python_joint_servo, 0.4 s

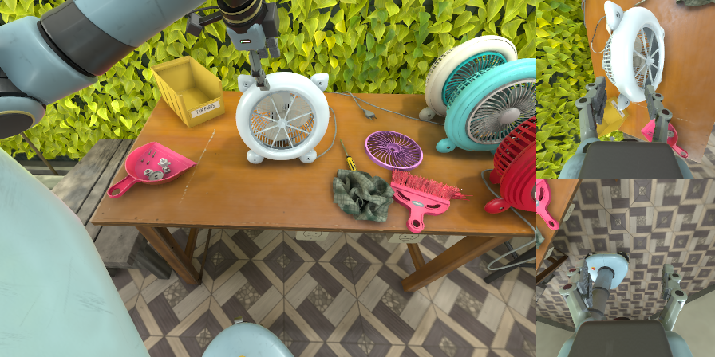R joints 30 0 86 0 -115 0, 516 -241 236, 0 0 -100, 0 -100 0, 104. L joints 0 38 119 23 -87 -38, 457 414 276, 49 17 -86, -68 -55 -49, 62. Torso joints 562. Camera 124 56 515, 43 46 -77, 73 -68 0
right.servo_j([0.517, 0.000, 1.499, -0.001, -2.007, 0.000])
right.gripper.move(0.104)
left.servo_j([0.007, 0.667, 2.072, 0.410, -1.515, -0.668])
left.gripper.move(0.062)
torso.move(0.562)

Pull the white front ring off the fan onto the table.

right.servo_j([0.516, 0.000, 1.499, 0.000, -2.007, 0.000])
left.servo_j([-0.114, 0.311, 2.150, -0.156, -1.345, -0.827])
